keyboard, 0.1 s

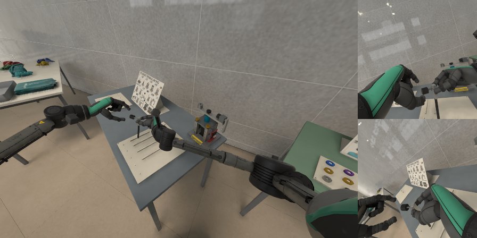R -183 364 452, -92 25 31, 34 7 94, 2, tips 16 34 124, 16 56 126, 7 45 62, -10 43 56, -22 42 51. L -245 323 450, 61 72 32, -35 61 -71, 23, tips 15 -20 124, 15 -73 126, 6 -44 74, -10 -40 66, -21 -39 59. Base. Head -12 34. Camera 1373, 1 62 79, 100 -1 0

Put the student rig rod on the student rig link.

R> x2 L> d1 f1 thumb 0 -2 0 index 0 1 0
